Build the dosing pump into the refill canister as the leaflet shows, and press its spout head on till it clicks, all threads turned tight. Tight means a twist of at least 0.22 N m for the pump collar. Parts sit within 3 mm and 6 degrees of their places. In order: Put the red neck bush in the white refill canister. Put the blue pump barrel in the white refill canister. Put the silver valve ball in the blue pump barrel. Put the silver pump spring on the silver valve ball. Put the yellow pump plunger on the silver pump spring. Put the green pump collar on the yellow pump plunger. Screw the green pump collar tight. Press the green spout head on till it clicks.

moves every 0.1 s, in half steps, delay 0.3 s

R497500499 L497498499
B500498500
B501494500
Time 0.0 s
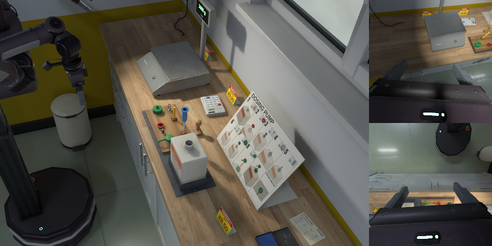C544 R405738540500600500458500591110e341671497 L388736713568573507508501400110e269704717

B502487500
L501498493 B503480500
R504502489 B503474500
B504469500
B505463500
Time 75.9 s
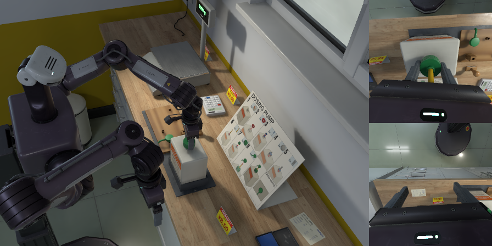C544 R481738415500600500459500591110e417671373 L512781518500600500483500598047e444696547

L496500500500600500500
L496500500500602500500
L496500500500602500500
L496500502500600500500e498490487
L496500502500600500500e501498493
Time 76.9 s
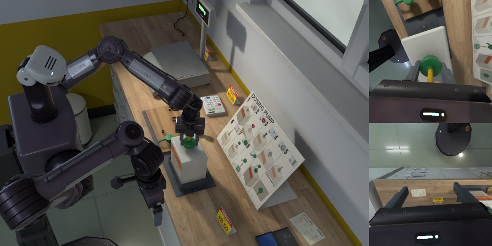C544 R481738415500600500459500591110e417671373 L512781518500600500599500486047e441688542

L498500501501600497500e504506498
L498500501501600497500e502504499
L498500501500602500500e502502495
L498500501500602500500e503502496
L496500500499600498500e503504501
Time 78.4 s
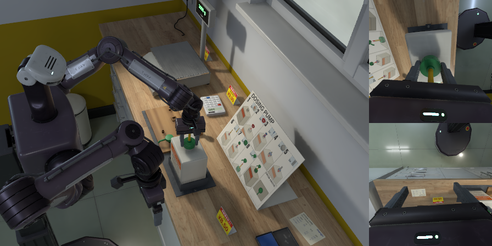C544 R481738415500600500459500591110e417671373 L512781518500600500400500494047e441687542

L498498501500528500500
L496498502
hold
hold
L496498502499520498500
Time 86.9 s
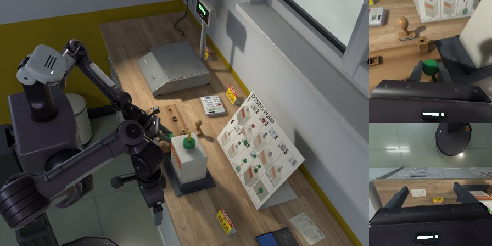C544 R481738415500600500459500591110e417671373 L494816561577564499499500400036e387732602

L503404483499502503500
L504404480e504460500
L502404481500502504500
L501402479
L503402479499502503500
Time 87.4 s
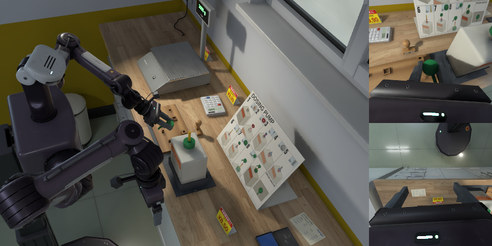C544 R481738415500600500459500591110e417671373 L494792557576564498498499400036e382725603

L505404473499502503500
L507408468499502503500e532452489
L509420451499502503500
L513436431499502503500
L517460416499502503500
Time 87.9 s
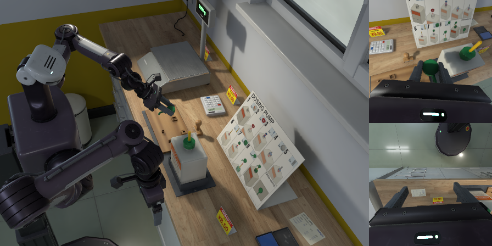C544 R481738415500600500459500591110e417671373 L495763550575567496496499400036e386711601

L520480408499502503500
L520494408499502503500e584460453
L517502416e575468453
L508512443
L501520470498500501500
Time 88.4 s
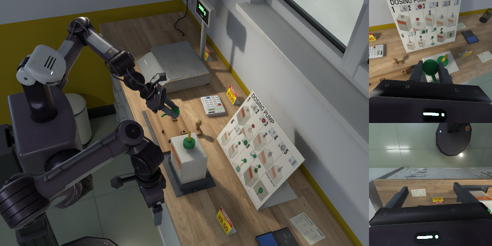C544 R481738415500600500459500591110e417671373 L500753530573568494494498400036e403702595

L497514490
hold
L496500502500502500500
hold
hold
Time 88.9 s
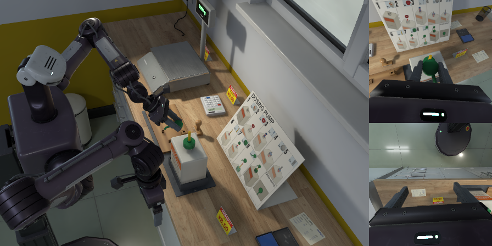C544 R481738415500600500459500591110e417671373 L503756519572569494494497400036e415698587

L513498498
L528498498
L540498496
L545500496
L534506497
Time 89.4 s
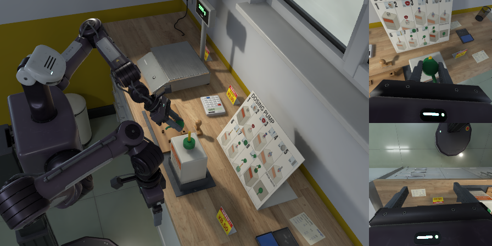C544 R481738415500600500459500591110e417671373 L505756519572569493493497400036e416698586

L517512498
L504510500
L496508502
L496510500
L496510500
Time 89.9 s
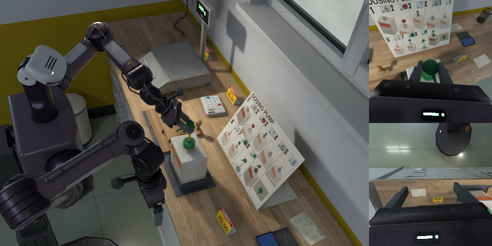C544 R481738415500600500459500591110e417671373 L514759518571570493493497400036e422700583

L498506501
hold
L496504502
hold
hold
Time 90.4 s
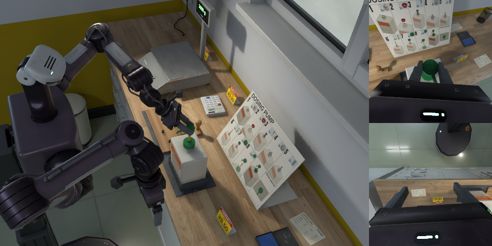C544 R481738415500600500459500591110e417671373 L514760518572569493493497400036e422701583

L496508502
L496512502
L496514502
L496514502
L496518502
L496520502
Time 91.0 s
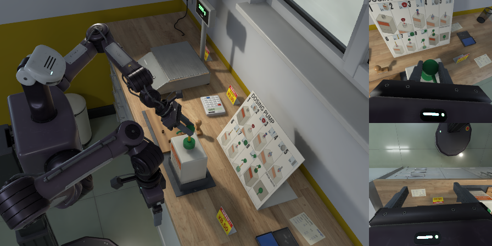C544 R481738415500600500459500591110e417671373 L514761518572569493493497400036e422701583

L495520503
hold
hold
hold
L496502500
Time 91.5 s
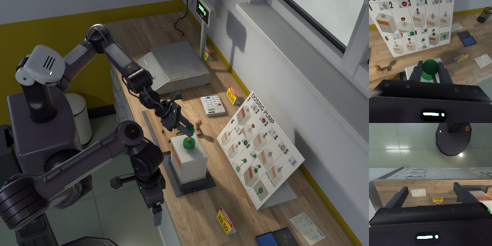C544 R481738415500600500459500591110e417671373 L514763518573568493493497400036e422702584

L496494500
L498492501
hold
hold
hold
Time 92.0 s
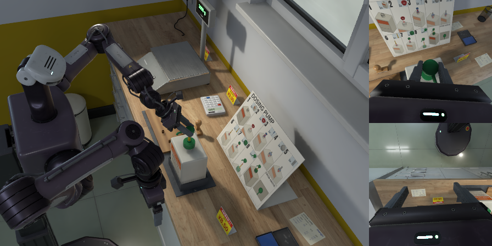C544 R481738415500600500459500591110e417671373 L514762518572569493493497400036e423702583

hold
hold
L495500503
L495500504
hold
hold
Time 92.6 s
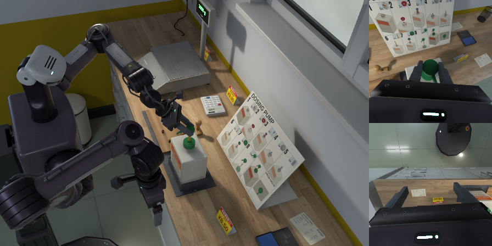C544 R481738415500600500459500591110e417671373 L514762518572569493493497400036e423702583

L496498502
hold
L496500502
L496502502
L496504502500500500522
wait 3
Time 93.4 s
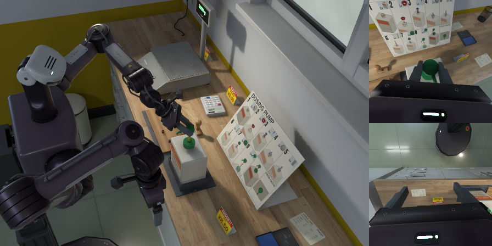C544 R481738415500600500459500591110e417671373 L514762518572569493493497400036e422702583

hold
hold
hold
hold
hold
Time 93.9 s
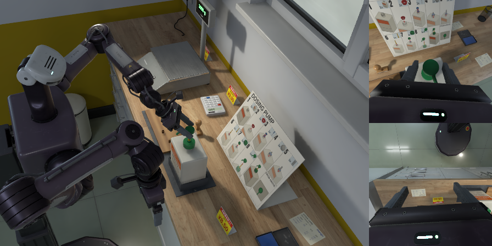C544 R481738415500600500459500591110e417671373 L514763518572570493493497400058e422702584

hold
L489482501
L481464502e488478499
L469450504501500497500
L459442502500500496500
L453442503499500494500
L451450504498500492500
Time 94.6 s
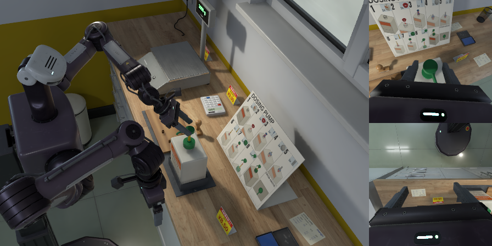C544 R481738415500600500459500591110e417671373 L511756518572569493493497400058e419698584

L460462504499498494500
L472474502500498496500
L485486501501500497500
hold
hold
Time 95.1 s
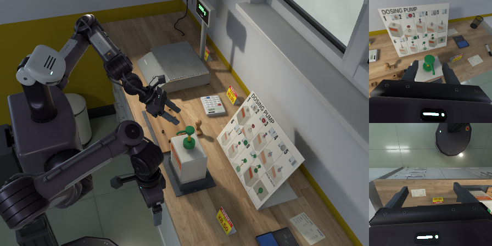C544 R481738415500600500459500591110e417671373 L500744519576565493494497400058e412695587

hold
L496500502
hold
hold
hold
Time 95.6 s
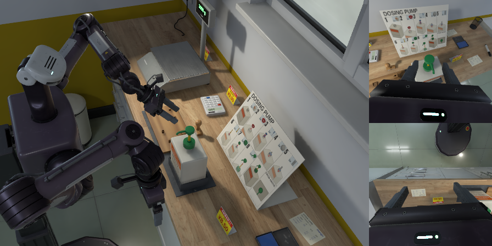C544 R481738415500600500459500591110e417671373 L500743519576564493494497400058e410694588

hold
hold
hold
hold
hold
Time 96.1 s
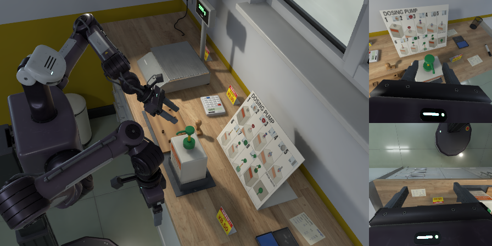C544 R481738415500600500459500591110e417671373 L500744519576564493494497400058e410694588

done
